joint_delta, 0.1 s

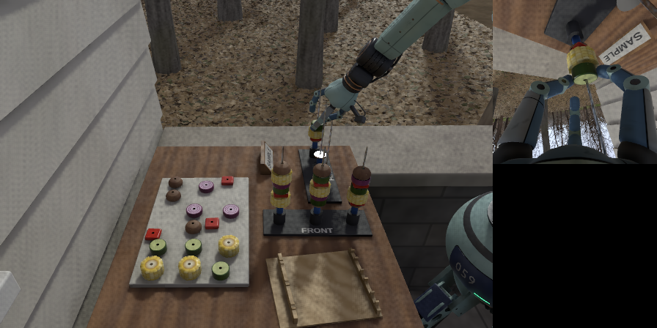R joints 76 19 119 68 18 -116, 145 -522 129, 26 -47 -85, 88 -24 40, 44, tips 0 -9 147, 37 22 147, -33 19 147. Torso joints 211. Base. Camera 724 313 656, -31 -76 -57, -92 38 -1

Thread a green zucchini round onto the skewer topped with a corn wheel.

R500500499498501502485t500502499i495497499m500500500 B500500500
